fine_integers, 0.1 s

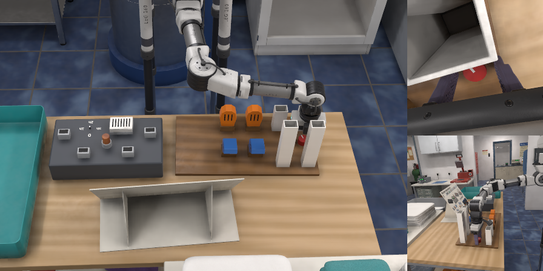R 673 384 27, 0 0 -100, 13 99 0, 56. Base. Camera 1937 -79 1541, -65 6 -76, 6 100 3
67251,38365,2702,2062,31331,-12,5616,0,0,0

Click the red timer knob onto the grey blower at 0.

67257,38358,2723,2072,31324,-9,1617,-4,-2,1
